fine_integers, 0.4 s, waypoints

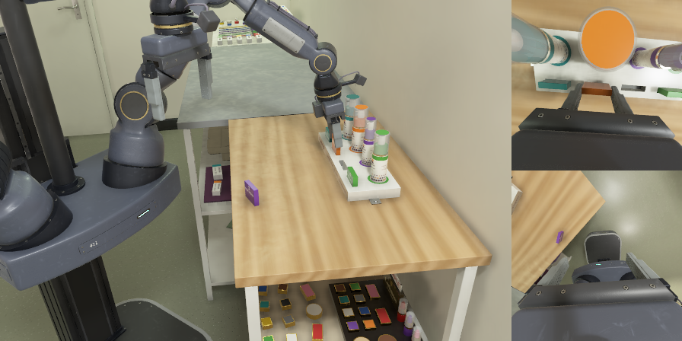R 373 56 309, 0 0 -100, 0 -100 0, 110. L 439 531 64, 14 11 -98, 64 -77 0, 53. Base. Camera 920 -453 564, -54 69 -48, 81 59 -5
37326,5630,30930,31398,-2,-35,11000,43878,53085,6442,-28890,-10480,-2569,5272,0,0,0

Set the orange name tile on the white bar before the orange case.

37317,5634,30932,31399,-1,-44,11000,43906,53054,4952,-28889,-10481,-2578,4272,14,-10,4
